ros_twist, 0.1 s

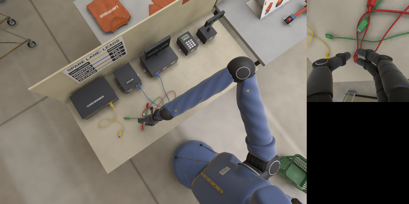R 714 87 61, 16 34 -93, -66 -66 -36, 15, tips 0 -32 176, 15 6 175, -15 6 175. Base. Camera 633 99 1339, 12 -12 -99, -69 -72 1

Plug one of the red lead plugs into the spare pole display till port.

twist: {linear: {x: -0.026, y: -0.001, z: -0.067}, angular: {x: 0.06, y: -0.06, z: 0.28}}
gripper: {position: 0.015}
thumb: {thumb_x: 0.000, thumb_y: 0.000, thumb_z: 0.000}
index: {index_x: 0.000, index_y: 0.000, index_z: 0.000}
middle: {middle_x: 0.000, middle_y: 0.000, middle_z: 0.000}
cmd_vel: {linear: {x: 0.000, y: 0.000}, angular: {z: 0.00}}
